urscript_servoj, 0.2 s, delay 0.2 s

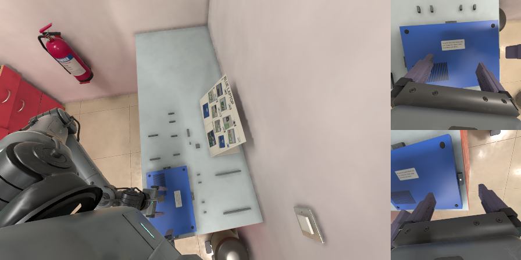R joints -31 24 -83 112 67 -53 -125, -29 -26 117, 11 14 -98, -62 -76 -18, 94. L joints 7 56 -110 127 39 -44 -169, 72 127 139, 25 -34 -91, -81 -58 0, 94. Torso joints 648. Base. Head 41 69. Camera 202 36 955, 27 24 -93, 65 -76 0
servoj([-0.5428, 0.4229, -1.4520, 1.9481, 1.1658, -0.9321, -2.1821]) # right
rq_move(0) # right
servoj([0.1288, 0.9789, -1.9220, 2.2094, 0.6858, -0.7763, -2.9479]) # left
rq_move(0) # left
set_torso([0.648])
set_base([0.000, 0.000, 0.0000])
set_head([0.7095, 1.2012])

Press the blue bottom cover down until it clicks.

halt
